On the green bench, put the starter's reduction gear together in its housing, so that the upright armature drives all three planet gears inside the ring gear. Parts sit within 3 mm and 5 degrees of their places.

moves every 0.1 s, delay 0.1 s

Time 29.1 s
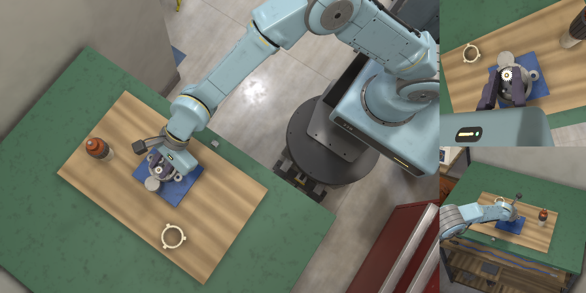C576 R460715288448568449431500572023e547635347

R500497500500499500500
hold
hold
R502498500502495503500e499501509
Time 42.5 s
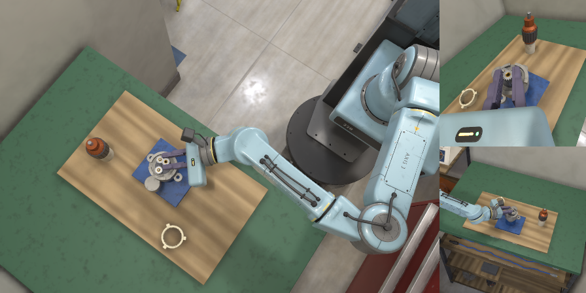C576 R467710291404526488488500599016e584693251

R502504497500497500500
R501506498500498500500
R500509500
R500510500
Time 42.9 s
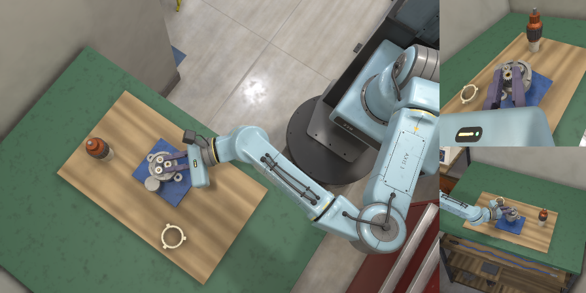C576 R468712290405525484483500599016e583694251

R501509500
R501506500
hold
hold
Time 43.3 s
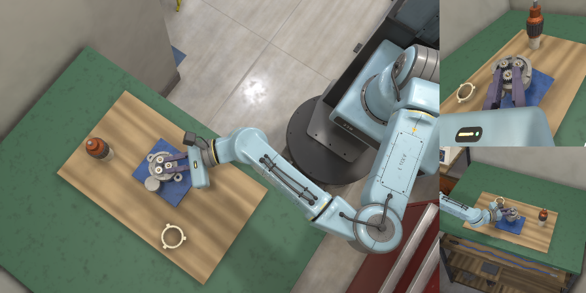C576 R468715290405525484483500599016e583697251

R501501500500500500510
R501501500500500500507
R500500500
hold
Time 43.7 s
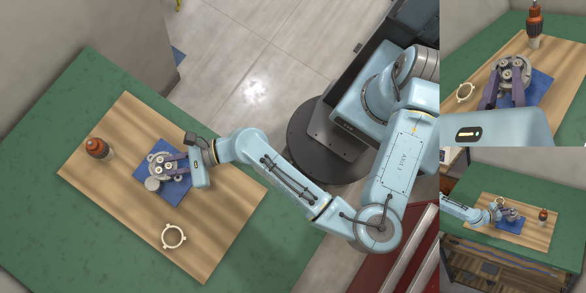C576 R468715290405525484483500599026e583698251

hold
R500499502
R500496502
R500490502
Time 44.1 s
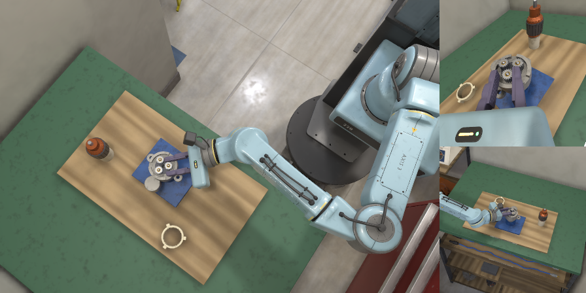C576 R468715290405525484483500599023e583697251

R499487495501497498500
R497486486503493495500
R496487477504489492540
R495491470506487491540
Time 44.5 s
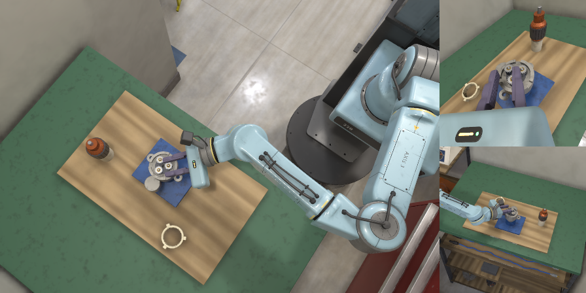C576 R468710288407529479478499598023e582690252

R494497465506486490540e494481506
R494504462506485489539
R494510464506485489500
R495514465506485490500
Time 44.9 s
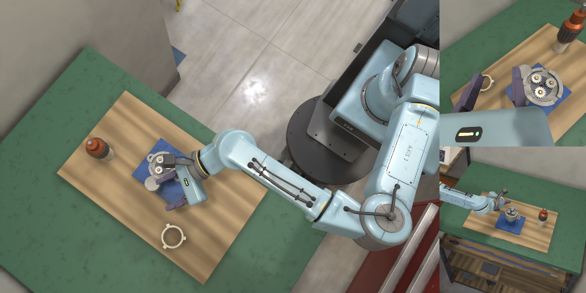C576 R465709273418545465458495591060e580681254

R496518467506486490500
R496520470507486490500
R497524473506485490500e483506509
R498528476506485490500
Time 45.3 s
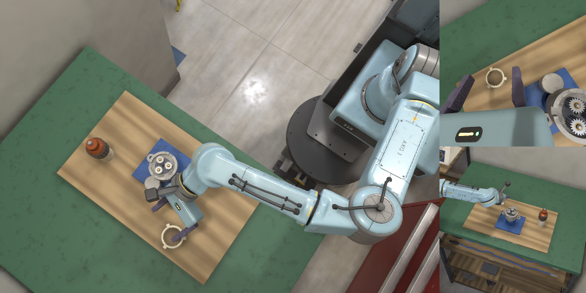C576 R463717259435561454439494579072e574680258

R498530481506486490500
R499529487505487491500
R501525492504489493500
R501517496503493495500
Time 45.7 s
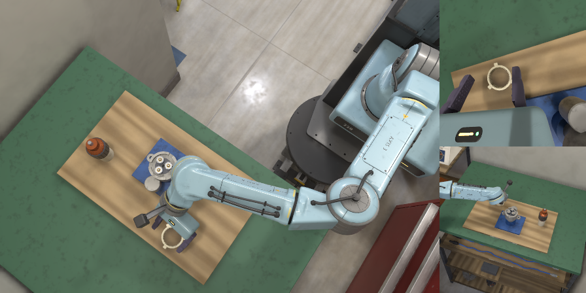C576 R462730251455573449423498564072e565684263

R501509499502496497500
hold
hold
hold
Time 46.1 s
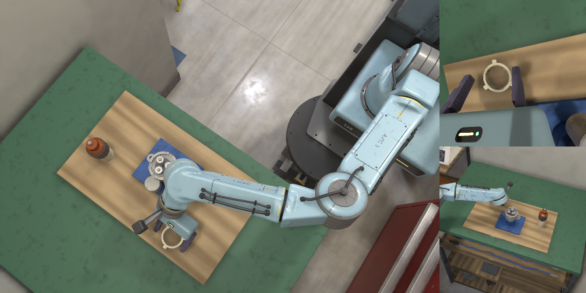C576 R463735250463577448419500558072e562685265

hold
R501503500
R502506500
R503509500500501500500
R503510500
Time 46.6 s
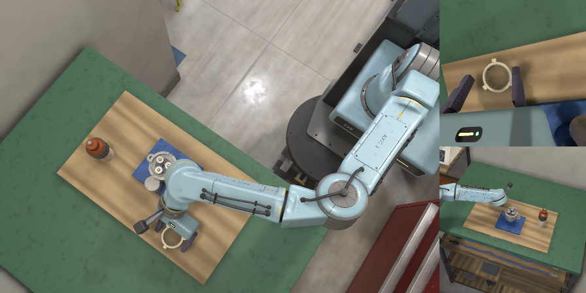C576 R463736250463577448419500559072e562686265

R502508500
R501506500
R500504500
R500502500501500500500
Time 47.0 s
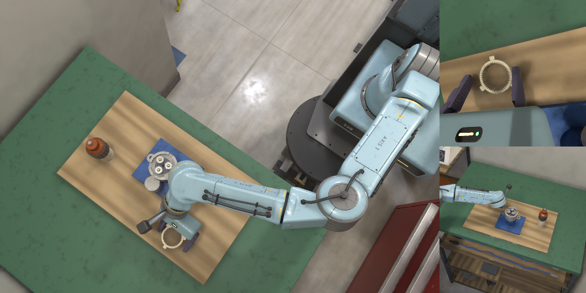C576 R464739250462577448419500559072e563688264

hold
R500500500500500500460
R500500500500500500460
R500500500500500500460
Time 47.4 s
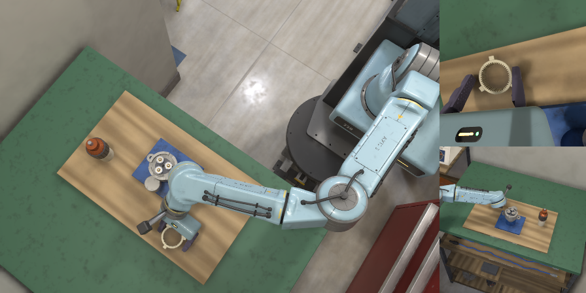C576 R464740250462577449419500559064e563688264

R500500500500500500460
R500500500500500500490
R500500500500500500490
R500499500500500500490
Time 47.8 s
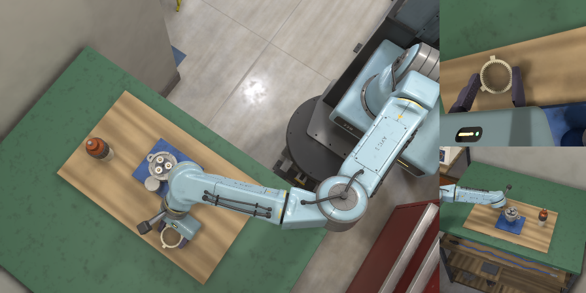C576 R464740250462577449419500559057e563688264

R500494500
R500487502500502500500e502495499
R500479507500508500500e507492496
R499474513500513500500
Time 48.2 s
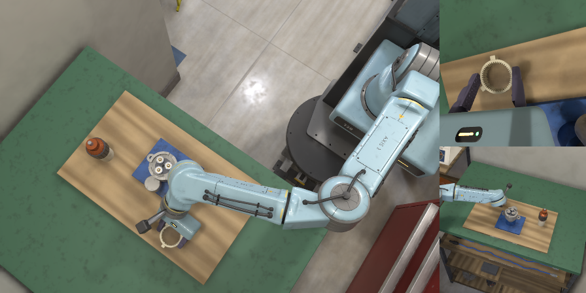C576 R464736251461577450421500561057e564687263

R499470517500517500500
R500469520500519500500
R500468523500519500500
R500470525500519500500
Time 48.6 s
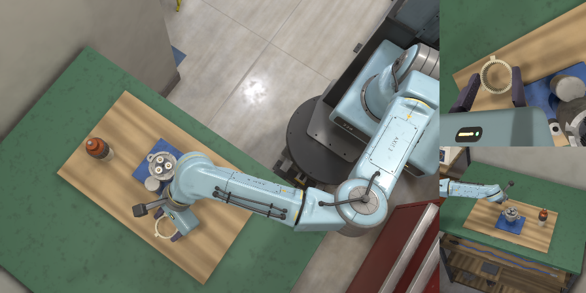C576 R464723258449577461439500580057e569680261

R499473527500519500500e508492497
R500475528500518500500
R500478532500519500500
R501482534500519500500
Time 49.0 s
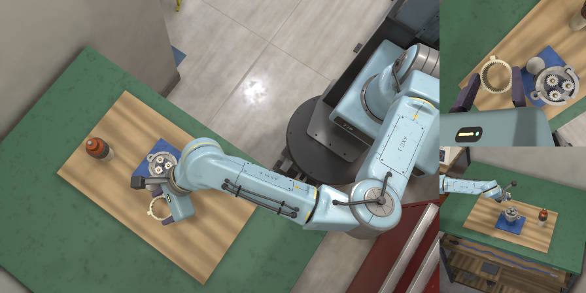C576 R464711271440577477464500593057e572675260

R501488537500519500500
R501495538500519500500e498504500
R501502536500518500500e497510499
R502509531500515500500
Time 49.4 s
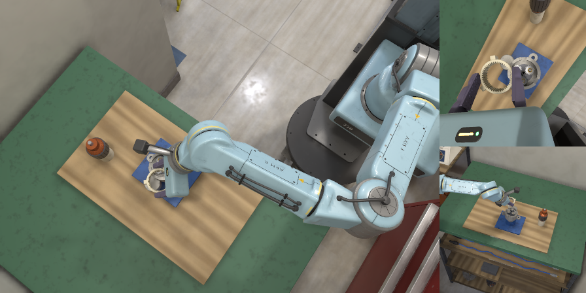C576 R464706287436577495493501600057e573674260

R501509522500511500500
R500507514501507500500
R500503505501503500500
hold
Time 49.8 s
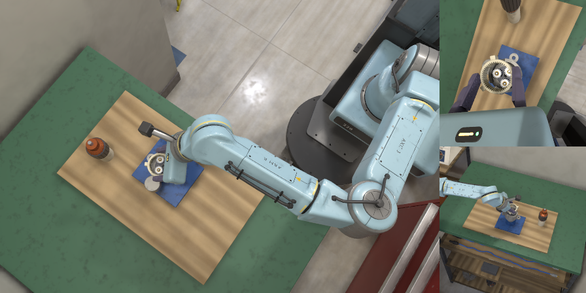C576 R465710295436577505507500600057e572678260

hold
hold
R502504501500501500500
R503508503
R502509502
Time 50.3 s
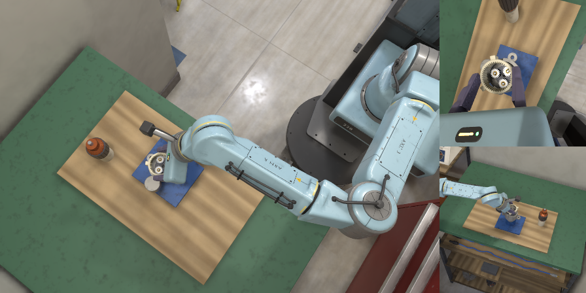C576 R465711296436577506508500600057e572678260

R500509501
R500510500
R500510500
R500506500
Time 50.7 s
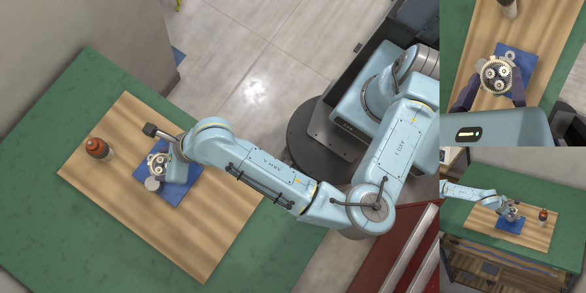C576 R465715296436577506509500600057e572681259

hold
hold
R500502500500500499510
R500502500500500499508
R500502500500500500500
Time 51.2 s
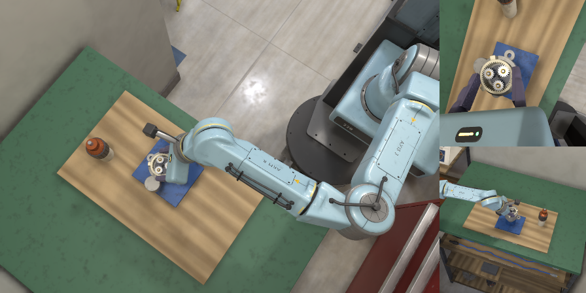C576 R466716296436577506509500600060e572681259

hold
hold
R500501501
R500498502
R500493502
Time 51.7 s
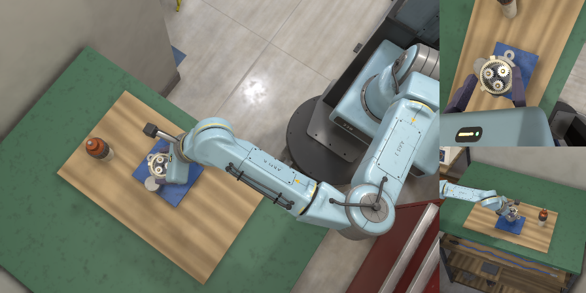C576 R466716296436577506508500600065e572681259

R496489502500499500500
R489488504500498501500e490497507
R477492509500497503507
R465496514500495504500
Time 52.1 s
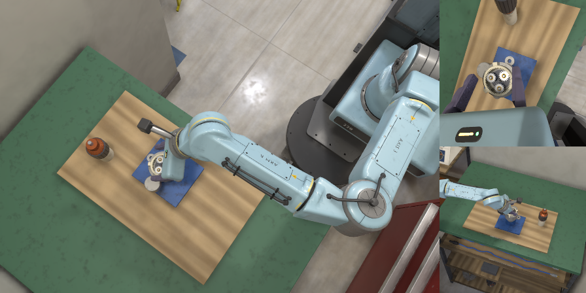C576 R462711298435576504506500600065e570679261

R457501518500493504500
R453506520500492505500e462509531
R452511518499492506500e462515533
R453513516499492506500e464516535
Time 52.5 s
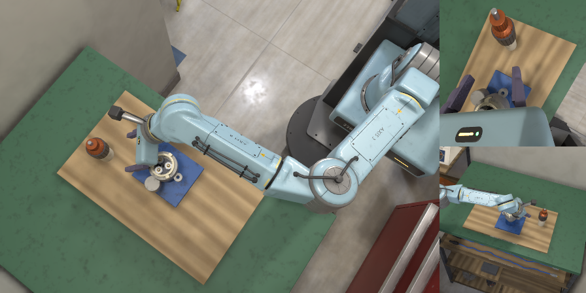C576 R443713306430572498496500600072e555681272

R459513513499493505500
R468511508500495504500
R477509503500497503500
R484509499
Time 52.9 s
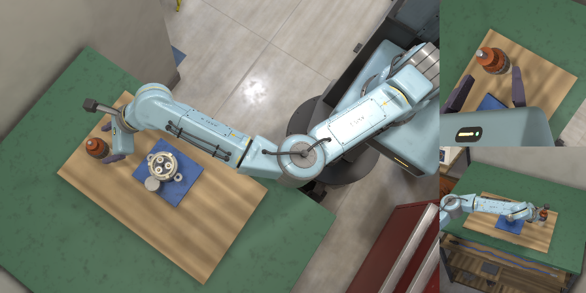C576 R427718310427567491488500599072e542687286

R491507499
R497504499500499500500
hold
R500500500
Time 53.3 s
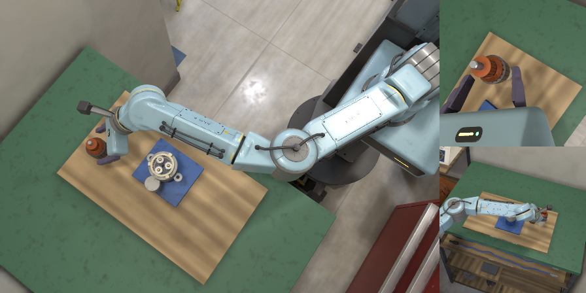C576 R424721310426567490486500599072e539690290

hold
R499501499
R497503497
R496506496
R495508495
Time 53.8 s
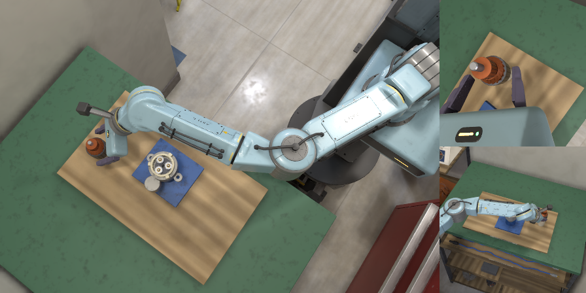C576 R423722309426567490486500599072e539690290

R495507495
R495505495
R496503497
hold
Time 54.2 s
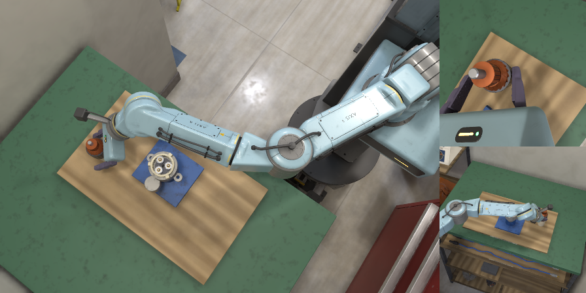C576 R421725307426567490486500599072e538692292

hold
R501500500500500500460
R500500500500500500460
R500500500500500500460
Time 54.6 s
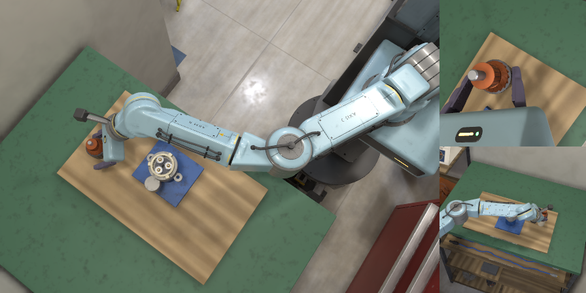C576 R421725307426567490486500599064e538693292

R500500500500500500460
R500500500500500500490
R500500500500500500490
R500499500500500500490
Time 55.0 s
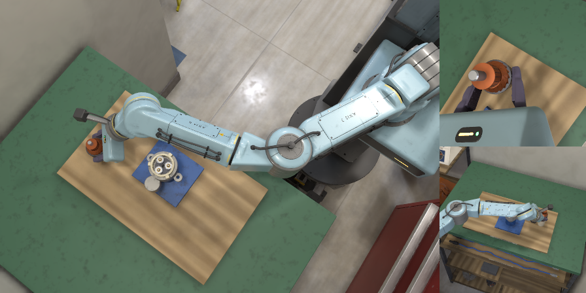C576 R421725307426567490486500599049e537693292

R500495500
R500488500
R501476500
R502467500
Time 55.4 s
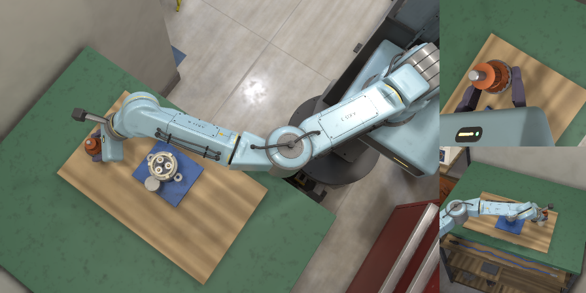C576 R421722307427567490486499599049e537692292

R508461498e505480496
R516461496
R527465491
R536470489499500500500
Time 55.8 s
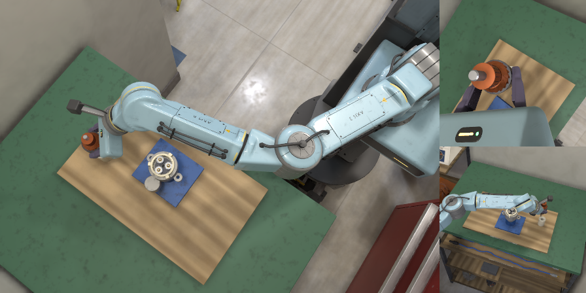C576 R425707306426567490486499599049e540683290

R543476487
R546480486499500500500
R547486486e538487466
R547490486
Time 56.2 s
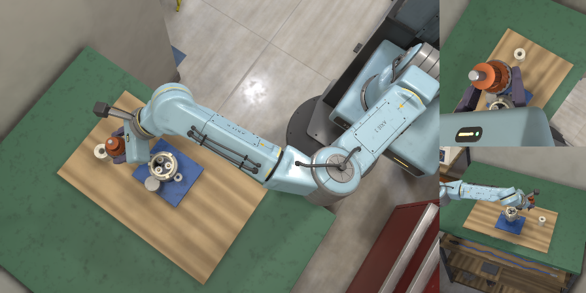C576 R444697300426567489486500599049e554673276

R543496486500500500500
R537500488
R526502493
R515502496
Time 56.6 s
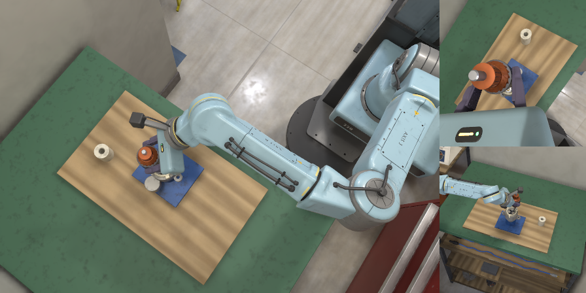C576 R461696295426567489485500599049e570670264

R507502498
R504501499
hold
R501498500499500500500
